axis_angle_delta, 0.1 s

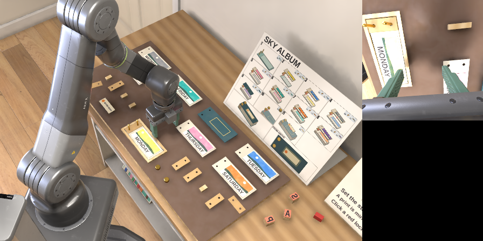R 381 -241 68, 0 1 -100, 70 -71 -1, 73. Base. Camera -429 -420 1208, 59 9 -80, 15 -99 0

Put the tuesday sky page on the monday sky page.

position: -0.7 -5.1 0.1; rotation: -0.99 0.07 0.09 0.4
base: 0.0 0.0 0.0
